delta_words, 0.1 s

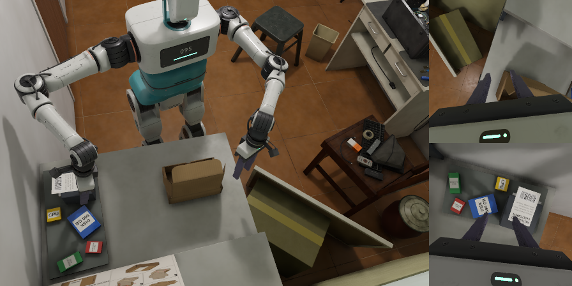R -336 1168 427, -22 97 -10, -37 1 93, 68. L 239 1118 516, -8 97 -23, -71 -22 -67, 55. Base. Camera 2144, 11 87 49, 99 -12 0

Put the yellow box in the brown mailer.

R left 47 down 2 near 26 cw 7 tipleft 1 L right 0 B500500500
